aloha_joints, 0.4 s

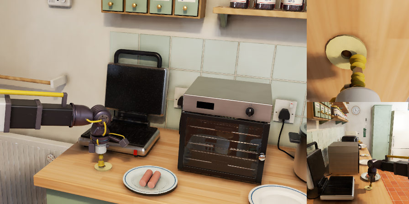R joints 93 82 71 83 2 -80 -153, 19 -632 21, 3 -3 -100, -86 52 -4, 0. Torso joints 715. Camera -1077 -229 638, 83 -46 -30, -47 -88 4
[1.629, 1.427, 0.071, 0.083, 0.030, -1.401, -2.662, 0.00, 0.715]

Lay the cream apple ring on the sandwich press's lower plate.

[1.620, 1.402, 0.075, 0.087, 0.002, -1.402, -2.649, 0.00, 0.715]
